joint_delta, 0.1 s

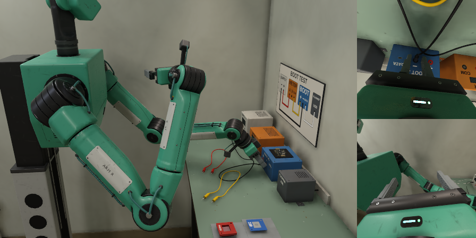R joints 41 21 -6 127 -60 82 -19, 385 -90 1319, -31 95 -7, 95 31 -1, 110. L joints 40 0 -31 67 1 -68 29, 801 65 873, 63 -1 -77, 2 100 1, 28. Torso joints 708. Base. Camera 363 -1129 1530, 6 94 -34, 100 -7 -2

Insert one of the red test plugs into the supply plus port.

R500500500501500500500500 L487509502555504466495500 B500500500
